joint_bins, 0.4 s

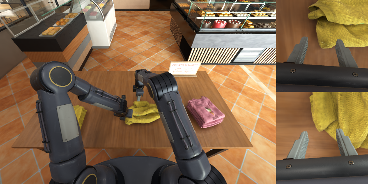R joints -31 70 -28 61 14 57 95, 597 1 913, 2 9 -100, -99 -10 -3, 51. L joints -6 46 13 118 -86 32 86, 441 90 892, 29 -1 -96, -10 -99 -3, 51. Torso joints 582. Base. Head 0 49. Camera 52 1 1593, 66 0 -75, 0 -100 0

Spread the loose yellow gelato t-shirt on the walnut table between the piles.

130 144 128 107 134 136 147 119 123 136 125 126 119 129 145 119 128 128 128 128 128 128
